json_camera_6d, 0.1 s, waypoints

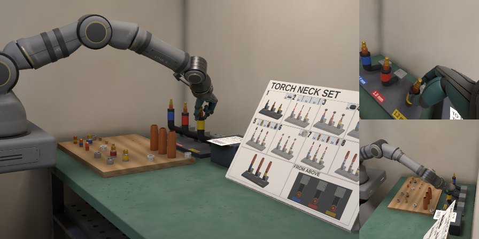R 72 -9 1548, -27 82 50, 78 -12 62, 12, tips 14 22 104, 13 55 105, 6 37 56. Base. Camera 396, 1 -98 -18
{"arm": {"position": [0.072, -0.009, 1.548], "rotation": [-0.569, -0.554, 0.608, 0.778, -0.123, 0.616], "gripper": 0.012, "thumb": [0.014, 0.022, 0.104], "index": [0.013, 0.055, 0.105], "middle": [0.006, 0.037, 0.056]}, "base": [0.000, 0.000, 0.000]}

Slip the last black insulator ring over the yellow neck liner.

{"arm": {"position": [0.071, -0.009, 1.548], "rotation": [-0.568, -0.554, 0.609, 0.779, -0.122, 0.616], "gripper": 0.000, "thumb": [0.014, 0.024, 0.104], "index": [0.013, 0.053, 0.105], "middle": [0.006, 0.037, 0.055]}, "base": [0.000, 0.000, 0.000]}
